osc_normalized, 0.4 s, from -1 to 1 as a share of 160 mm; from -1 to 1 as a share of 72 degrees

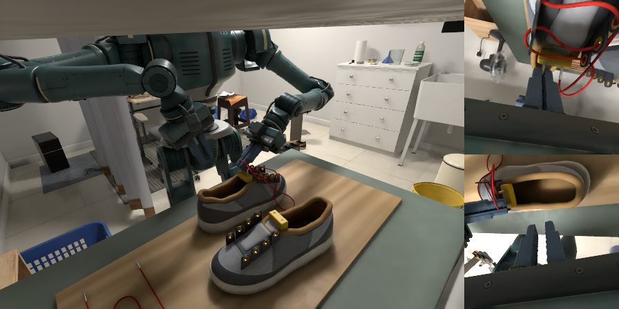R 354 -149 189, 0 35 -94, 16 -92 -35, 12. L 368 -49 141, 4 -80 -60, 100 6 -1, 2. Base. Camera 832 -354 447, -77 46 -45, 53 85 -6

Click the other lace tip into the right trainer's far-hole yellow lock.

[0.178, -0.189, 0.052, -0.088, -0.041, -0.051, 0.28, 0.000, 0.028, 0.014, 0.002, 0.001, 0.000, 0.68, 0.000, 0.000, 0.000]
